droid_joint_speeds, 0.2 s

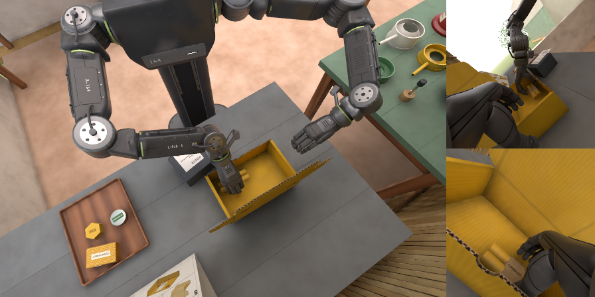R joints 79 8 -106 94 38 -66 86, 494 92 34, 0 0 -100, 96 29 0, 49, tips 13 8 105, 18 70 106, 4 70 106, -10 70 102, -23 72 92. L joints 60 80 -70 95 136 -62 -80, 451 325 137, 6 -26 -96, -22 94 -26, 52, tips 12 -7 104, 18 -72 105, 3 -72 105, -11 -72 102, -23 -74 92. Torso joints 708. Base. Camera 687 52 800, -38 4 -92, 23 97 -6

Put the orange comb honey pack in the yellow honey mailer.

[0.37, 0.14, 0.28, 0.30, 0.42, -0.26, -0.18, 0.39, 0.000, 0.000, 0.000, 0.000, 0.000, 0.000, 0.000, 0.006, 0.000, 0.000, 0.000, 0.000, 0.000, 0.000, 0.000, -0.02, -0.01, -0.01, -0.02, 0.01, 0.02, -0.03, 0.35, 0.000, 0.000, 0.000, 0.000, 0.000, 0.000, 0.000, 0.000, 0.000, 0.000, 0.000, 0.000, 0.000, 0.000, 0.000, 0.014, 0.000, 0.000, 0.00]
